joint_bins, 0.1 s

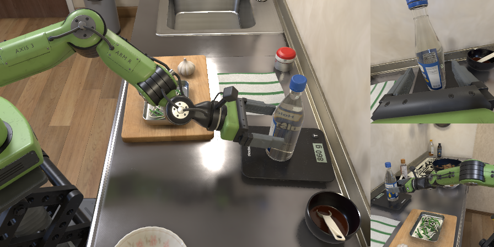R joints 18 75 -53 78 -7 -39 -134, 524 -499 116, 69 -69 -24, -71 -71 0, 94. Torso joints 208. Camera 22 -744 691, 46 50 -73, 71 -70 -3

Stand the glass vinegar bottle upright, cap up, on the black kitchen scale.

122 117 127 150 121 118 118 255 128
